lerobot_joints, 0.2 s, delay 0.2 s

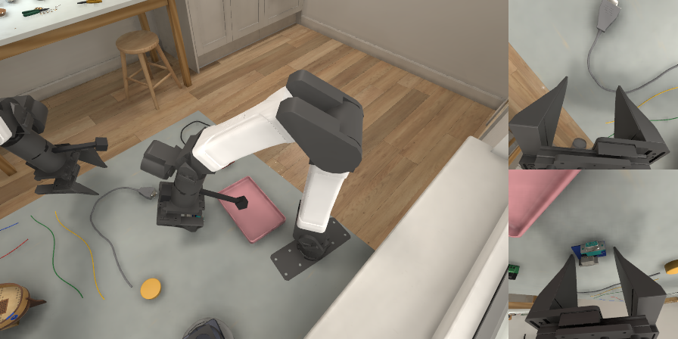R joints 43 1 129 29 82 -22, 273 -92 14, 16 34 -93, -92 40 -1, 60. L joints 20 40 64 70 78 77, 463 69 78, 4 -23 -97, -83 54 -16, 75. Camera -96 -40 639, 53 -33 -78, -53 -85 0
{"right_j1.pos": 42.9, "right_j2.pos": 0.5, "right_j3.pos": 129.4, "right_j4.pos": 29.3, "right_j5.pos": 81.9, "right_j6.pos": -22.2, "right_grip.pos": 80, "left_j1.pos": 20.3, "left_j2.pos": 39.6, "left_j3.pos": 63.9, "left_j4.pos": 69.8, "left_j5.pos": 78.0, "left_j6.pos": 77.3, "left_grip.pos": 100}

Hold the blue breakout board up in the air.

{"right_j1.pos": 42.6, "right_j2.pos": 0.7, "right_j3.pos": 129.4, "right_j4.pos": 29.1, "right_j5.pos": 81.1, "right_j6.pos": -22.1, "right_grip.pos": 45, "left_j1.pos": 20.2, "left_j2.pos": 39.6, "left_j3.pos": 63.9, "left_j4.pos": 69.8, "left_j5.pos": 78.0, "left_j6.pos": 77.3, "left_grip.pos": 100}
